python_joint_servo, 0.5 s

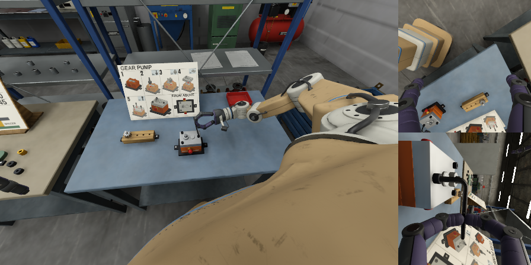R joints 58 59 -115 74 36 48 74, 434 -271 124, 39 90 -17, 6 16 98, 0, tips 0 -9 130, 0 7 131. L joints 137 23 -123 96 -74 40 7, 398 234 331, 1 0 -100, 87 50 1, 126, tips 0 75 146, 0 -74 147. Torso joints 598. Base. Head -35 52. Camera 78 -45 600, 50 -35 -79, -58 -82 0
right.servo_j([1.019, 1.038, -2.000, 1.295, 0.632, 0.833, 1.284])
right.gripper.move(0.000)
right.move_thumb(0.000, -0.009, 0.130)
right.move_index(0.000, 0.007, 0.131)
left.servo_j([2.394, 0.395, -2.140, 1.681, -1.291, 0.705, 0.119])
left.gripper.move(0.126)
left.move_thumb(0.000, 0.075, 0.146)
left.move_index(0.000, -0.074, 0.147)
torso.move(0.598)
base.move(0.000, 0.000, 0.000)
head.move(-0.617, 0.911)

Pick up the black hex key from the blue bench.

right.servo_j([0.981, 1.018, -1.968, 1.267, 0.657, 0.845, 1.298])
right.move_thumb(0.000, 0.002, 0.123)
right.move_index(0.000, -0.011, 0.118)
